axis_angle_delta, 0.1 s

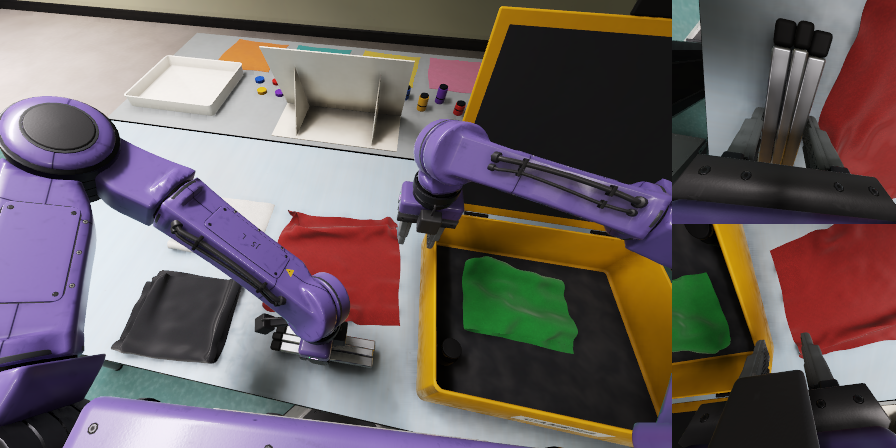R 444 -113 171, 0 -1 -100, 8 100 -1, 42. L 266 49 35, 0 0 -100, 100 -7 0, 48. Base. Head 6 54. Camera 123 7 644, 58 6 -81, 10 -100 0

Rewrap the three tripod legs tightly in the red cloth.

right position: 0.0 0.0 0.0
left position: 4.4 -0.2 0.3; rotation: 0.05 -0.61 0.79 0.9; gripper: 3.0
base: 0.0 0.0 0.0
head: 0.0 0.1
